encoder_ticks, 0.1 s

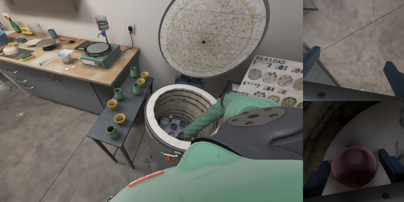R joints 34 53 -113 80 -127 18 -49, 334 -441 89, -4 17 -98, 97 24 0, 83. L joints 149 87 -129 102 97 -109 15, 592 693 1052, 0 0 -100, 0 100 0, 110. Torso joints 802. Base. Head -30 50. Camera 125 -37 1267, 55 -32 -77, -50 -87 0
2432,2646,765,2958,599,2254,1496,83,3747,3036,575,3211,3152,812,2224,110,802,0,0,2048,1706,2617

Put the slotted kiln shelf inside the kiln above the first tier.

2436,2665,774,2988,585,2270,1504,83,3747,3037,575,3211,3152,812,2224,110,802,0,0,2048,1707,2617
